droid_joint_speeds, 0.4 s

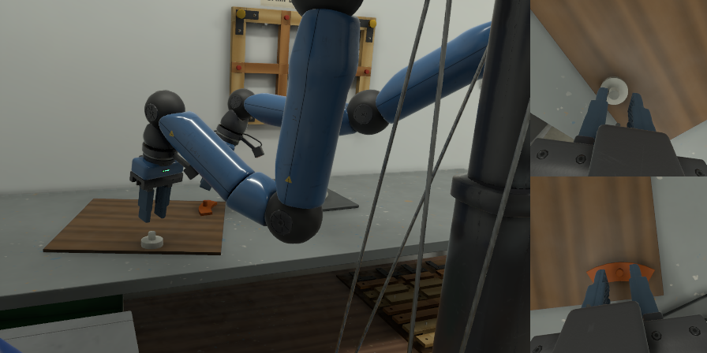R joints -42 48 47 13 -76 -34, 561 277 79, 11 38 -92, 96 -26 0, 28. L joints 40 -1 125 3 -113 -10, 364 439 78, 19 10 -98, 48 -88 0, 28. Torso joints 676. Base. Camera -574 552 409, 90 -35 -26, -35 -94 4

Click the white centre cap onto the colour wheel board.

[-0.02, 0.04, -0.07, 0.00, 0.02, -0.02, 0.70, 0.02, 0.00, 0.00, 0.00, 0.01, 0.03, 0.70, 0.000, 0.000, 0.000, 0.000]
